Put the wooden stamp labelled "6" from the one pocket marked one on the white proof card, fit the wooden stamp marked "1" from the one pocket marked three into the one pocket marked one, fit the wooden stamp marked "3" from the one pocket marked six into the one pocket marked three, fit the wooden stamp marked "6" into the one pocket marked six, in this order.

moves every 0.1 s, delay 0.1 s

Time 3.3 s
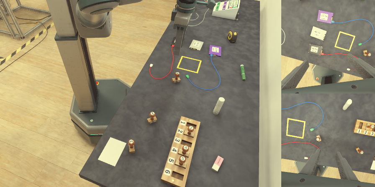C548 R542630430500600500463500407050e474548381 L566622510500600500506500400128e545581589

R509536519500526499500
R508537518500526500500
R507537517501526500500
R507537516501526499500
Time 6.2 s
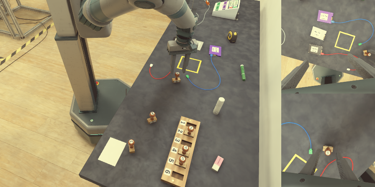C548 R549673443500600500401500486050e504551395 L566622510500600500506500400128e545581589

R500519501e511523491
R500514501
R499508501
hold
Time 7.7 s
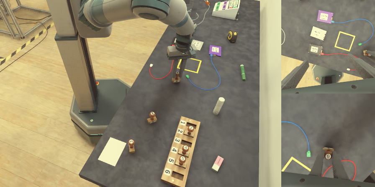C548 R549678443500600500401500486023e507558392 L566623510500600500506500400128e545581589

R491456491500502500500
R481457477500505500500
R470465463500506500500
R461478451500507501500
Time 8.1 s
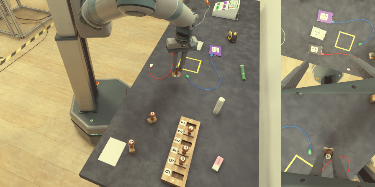C548 R546665439501600500401501489023e497553388 L566622511500600500506500400128e545581589

R457489446499508501500
R459496449499507501500e435542458
R463499455498506501500e442536467
R466500459498505501500e449515483
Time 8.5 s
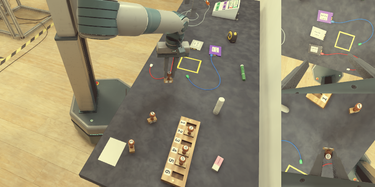C548 R533661422501600501400501497023e474562372 L566622510500600500506500400128e545581589

R465500458498506501500e451486499
R463499455499506501500e449473507
R459498449499507501500e444472510
R457498445499508501500e443475512
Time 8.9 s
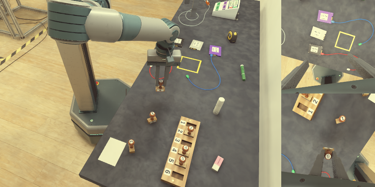C548 R523661409500600501400500503023e456563369 L566622511500600500506500400128e545581589

R455499441499508501500
R454499441499508501500
R453499440499508500500
R453498440499508500500
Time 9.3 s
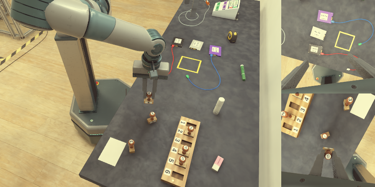C548 R509662390500600501401500511023e437555373 L566622510500600500506500400128e545581589

R452498440499508500500
R452498440499508501500
R453499441499508501500
R453499441499508501500
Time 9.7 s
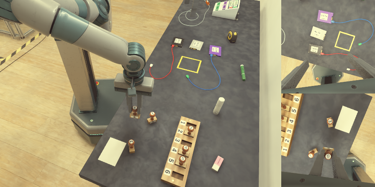C548 R494661371500600501402500520023e421553378 L566622510500600500506500400128e545581589

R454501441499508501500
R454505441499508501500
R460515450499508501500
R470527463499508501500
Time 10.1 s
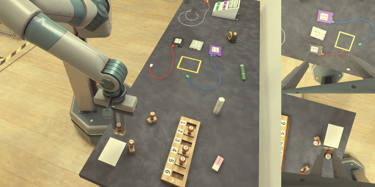C548 R480663352500600501404500529023e412554381 L566622511500600500506500400128e545581589

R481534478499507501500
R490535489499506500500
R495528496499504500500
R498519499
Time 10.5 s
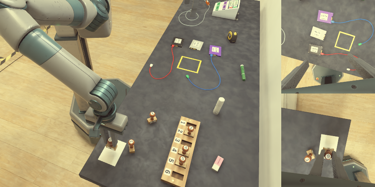C548 R474673344499600501407499536023e411559378 L566622510500600500506500400128e545581589

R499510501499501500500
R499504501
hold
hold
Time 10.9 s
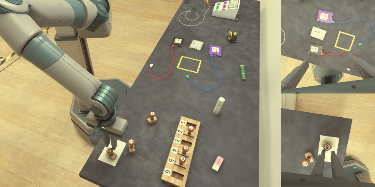C548 R474677344499600500407499537018e413560377 L566622510500600500506500400128e545581589

hold
R499499501500500500532
hold
hold
hold
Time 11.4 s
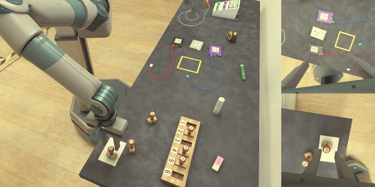C548 R474677344499600500407499537051e413560377 L566622510500600500506500400128e545581589

hold
hold
R499499497500502500500
R499501493500504499500
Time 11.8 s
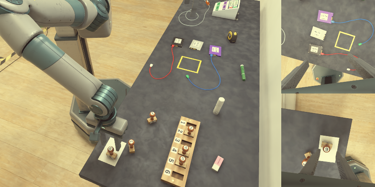C548 R474677344499600500407499537050e413560377 L566622510500600500506500400128e545581589

R499502489500505499500
R499504488500506499488
R499504490499506499500
R499504494499506499500
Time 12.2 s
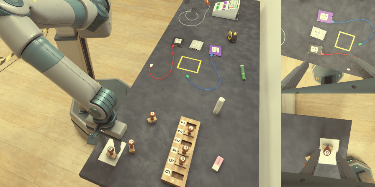C548 R474678341500600500409500542042e413561376 L566622510500600500506500400128e545581589

R499503497
R499501499
R499500500500501500500
R499499500500501500481
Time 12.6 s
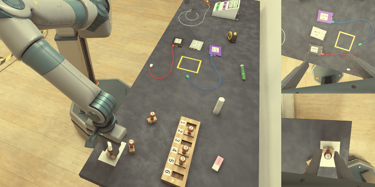C548 R474679339501600500411501546038e414562375 L566622510500600500506500400128e545581589

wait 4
R499499501500500500495
hold
hold
R499495503500498500500
R499493505500496500500
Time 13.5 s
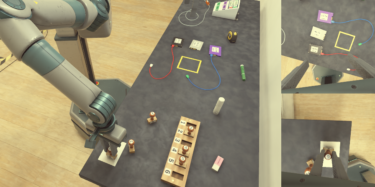C548 R474680339501600500412501547023e414562375 L566622510500600500506500400128e545581589

R499492509500494500500
R499494513500494500500
R500497514500493500500
R500498512500494500500
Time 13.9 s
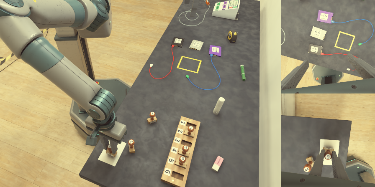C548 R474678341500600500410500543023e413561376 L566622510500600500506500400128e545581589

R500499508
hold
hold
hold
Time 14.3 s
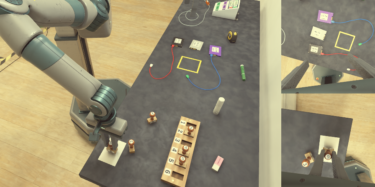C548 R474678344500600500407500538023e412560377 L566622510500600500506500400128e545581589

hold
R499500501
R499501501501499499500
R499503501
R499504500
R499504501500500500500
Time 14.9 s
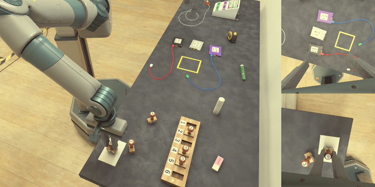C548 R474678344501600501407501537023e412561376 L566622510500600500506500400128e545581589

R499504501
hold
R499499501
hold
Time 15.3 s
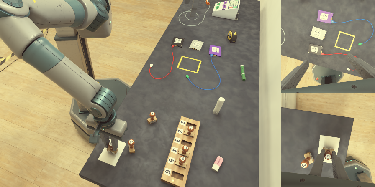C548 R474680344501600501407501537023e413562376 L566622511500600500506500400128e545581589

hold
hold
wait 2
R499499501500500500515
hold
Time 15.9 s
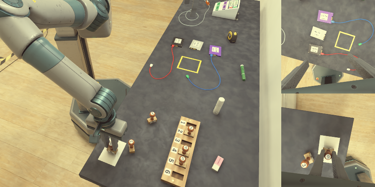C548 R474680344501600501407500537026e413562376 L566622510500600500506500400128e545581589

hold
hold
R500489501500500500512
R501479502500498500500
R505467507499493500500
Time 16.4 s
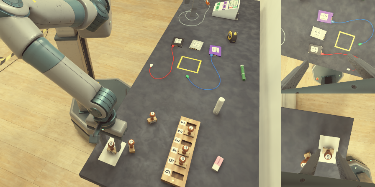C548 R474679344501600501407500537050e412561376 L566622510500600500506500400128e545581589

R512461513499487500500
R524464523499482500500
R535472531500480500500
R544483538500479500500
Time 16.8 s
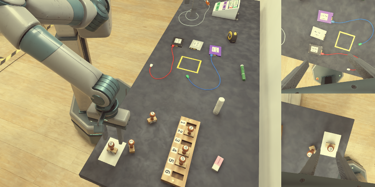C548 R478668347501600500404501527050e411557379 L566622511500600500506500400128e545581589

R547492542500480500500
R549497544500480500500
R549499545500480500500
R549500545500479500500
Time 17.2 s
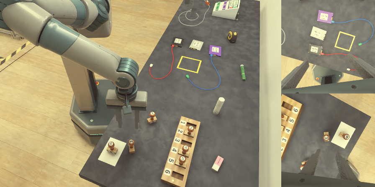C548 R492665360500600500400500504050e418557376 L566623510500600500506500400128e545581589

R548503544500479500500
R543508539500479499500
R535512532500480499500
R523515522501482499500
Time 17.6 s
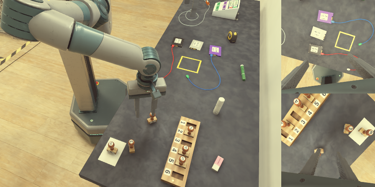C548 R508666373499600499402499481050e431562370 L566622511500600500506500400128e545581589

R513515514501486500500
R506511508500491500500
hold
hold
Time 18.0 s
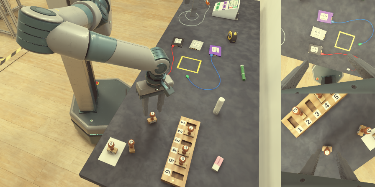C548 R514671379499600500407499464050e437568367 L566622510500600500506500400128e545581589

hold
hold
R499504500
R499510501501499499500
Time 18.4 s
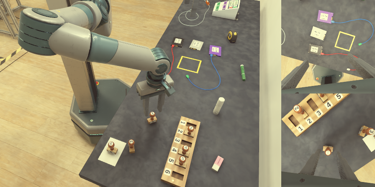C548 R515671379500600499407499463050e438569366 L566622511500600500506500400128e545581589

R499517501
R499520501501499499488
R499518501
R499514501
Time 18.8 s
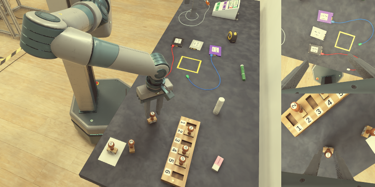C548 R515677379500600501408501462038e439571366 L566622510500600500506500400128e545581589

hold
hold
hold
R499499501500500500481
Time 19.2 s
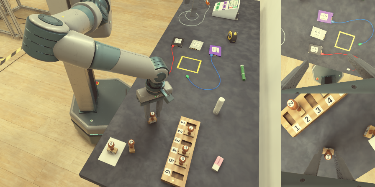C548 R515680380501600501408501462038e440572365 L566622510500600500506500400128e545581589

hold
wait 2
R499499500499500500495
hold
hold
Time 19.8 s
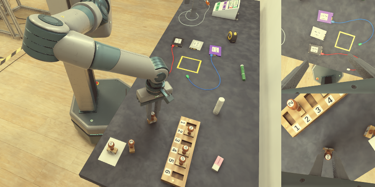C548 R515680380501600501408501462023e440572365 L566622510500600500506500400128e545581589

R499499501500500500500
hold
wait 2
R500491501500501500500
R502482500500504500500
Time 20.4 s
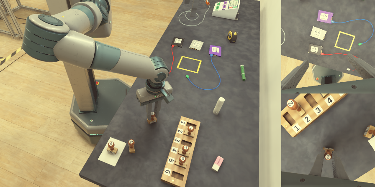C548 R515680379500600500408501462023e440572365 L566622510500600500506500400128e545581589

R509473498500510500500
R518470497500517500500
R531474494500522500500
R543481492500524500500
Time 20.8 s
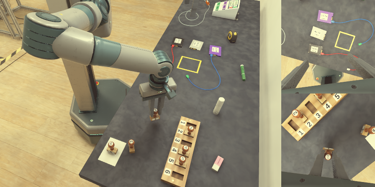C548 R518672379500600500404500473023e440571365 L566622511500600500506500400128e545581589

R551489490500525500500
R554494490500524499500
R550497491499522499500
R543498492499519499500
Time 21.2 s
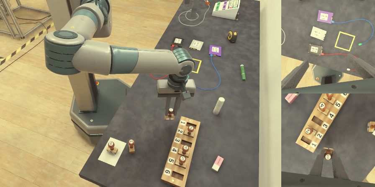C548 R535668375500600501400500500023e451581362 L566623510500600500506500400128e545581589

R537499493499517499500
R535502492500519499500e540600500
R535504492500521500500e546598508
R532508494499520500500e542573511
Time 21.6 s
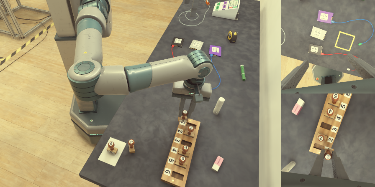C548 R548668372501600501402501521023e462605359 L566622511500600500506500400128e545581589

R526510497499515500500e535544511
R517509500498509500500e521521507
R509507500
hold
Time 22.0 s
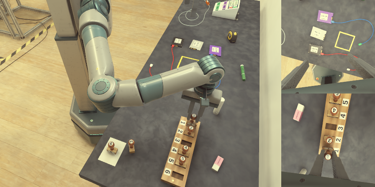C548 R556672371500600500407500536023e472623362 L566623510500600500506500400128e545581589

R500502500
hold
hold
hold
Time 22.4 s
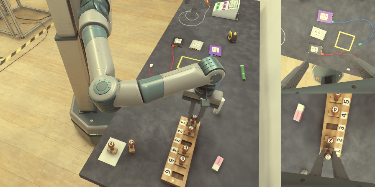C548 R557673371501600500407501537023e473623362 L566622510500600500506500400128e545581589

hold
R499500502
R499502502
R499504502
R499505502
R499506501
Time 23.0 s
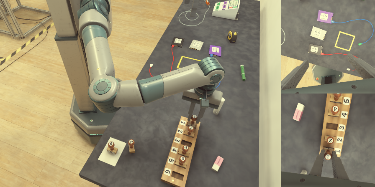C548 R557674371501600500407501537023e473623362 L566622510500600500506500400128e545581589

R499506501
R499507501
R499506501
R499506501
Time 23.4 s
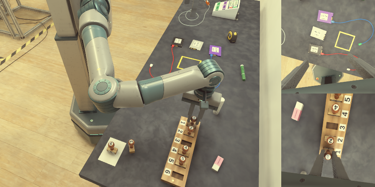C548 R557676371500600500407501537023e473624362 L566622510500600500506500400128e545581589

R499506501
hold
R498502501
R499499501
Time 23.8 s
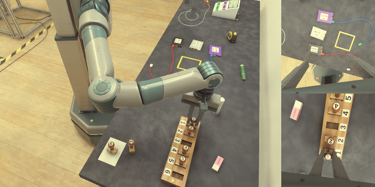C548 R557678371501600500407501537023e472624362 L566622511500600500506500400128e545581589

hold
hold
hold
hold
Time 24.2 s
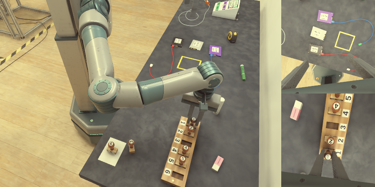C548 R557678371501600500407501537023e473624362 L566622510500600500506500400128e545581589

hold
R498499501500500500515
hold
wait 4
R498489500500501500512
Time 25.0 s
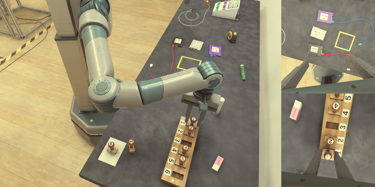C548 R557678371501600500407501537038e472624362 L566622510500600500506500400128e545581589

R496479499500503500500
R488467496500509499500
R478463492500515499500
R466468488500519500500
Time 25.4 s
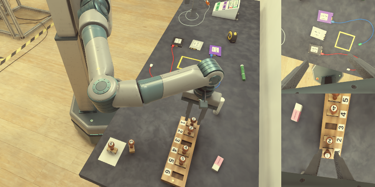C548 R556673371501600500408501540038e472622362 L566623510500600500506500400128e545581589

R458477486500520500500e456428492
R451486483500520500500e451417498
R444492480501522500500e446416505
R438496478501523500500e446426510
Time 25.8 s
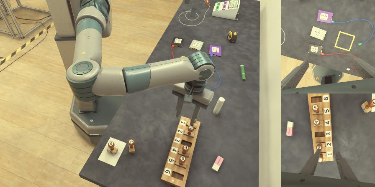C548 R544665366501600499419501558050e459601359 L566622510500600500506500400128e545581589

R435497477501525500500
R434498476501525500500
R434498476501525500500
R434499476501524500500
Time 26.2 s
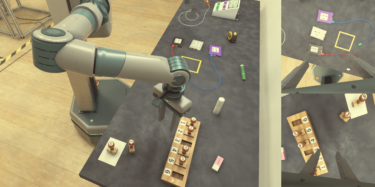C548 R525665359501600500437501577050e441578363 L566622511500600500506500400128e545581589

R434500476500524500500
R438504478500524500500
R446509481500525501500
R458513486500523501500
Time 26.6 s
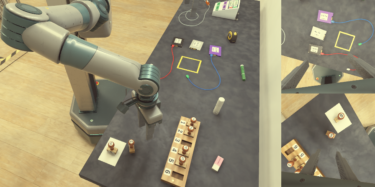C548 R504665351501600500460500592050e426566370 L566622510500600500506500400128e545581589

R472516491500520501500
R484514495500514500500
R492509498500508500500
R496503500
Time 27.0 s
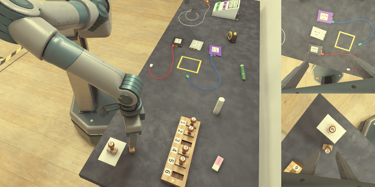C548 R493670347501600500482500598050e421563372 L566622510500600500506500400128e545581589

hold
hold
hold
R500504500
R501510500
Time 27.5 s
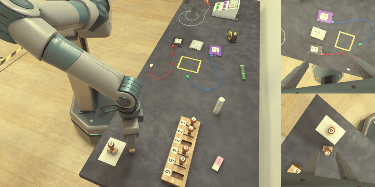C548 R493671347501600500485500599050e421563372 L566622510500600500506500400128e545581589

R501517500
R500520500499500501488
R500518501
R499513501
